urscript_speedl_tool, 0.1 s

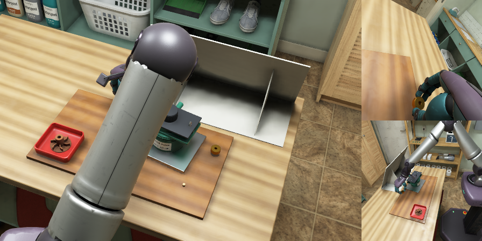R -107 876 884, 2 100 -1, -52 2 85, 19, tips 15 29 124, 23 63 125, 6 62 125, -10 41 57, -22 41 51. Base. Camera 1836, 4 73 68, 100 -6 0

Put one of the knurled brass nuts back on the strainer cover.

speedl(in_tool([0.016, -0.081, -0.094, 0.01, 0.00, -1.95]), a=5)
rq_move(245)
set_thumb([0.000, 0.000, 0.000])
set_index([0.000, 0.000, 0.000])
set_middle([0.000, 0.000, 0.000])
set_ring([0.000, 0.000, 0.000])
set_little([0.000, 0.000, 0.000])
set_base([0.000, 0.000, 0.00])
